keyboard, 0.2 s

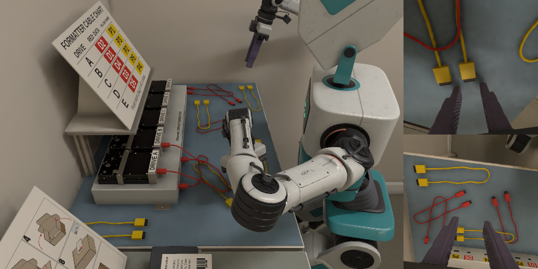R 187 511 1184, -26 96 0, -3 0 -100, 44. L 132 700 615, 15 96 -22, 81 0 58, 32. Base. Camera 722, -1 60 80, 100 1 0

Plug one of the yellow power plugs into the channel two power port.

L> a8 f6 w10
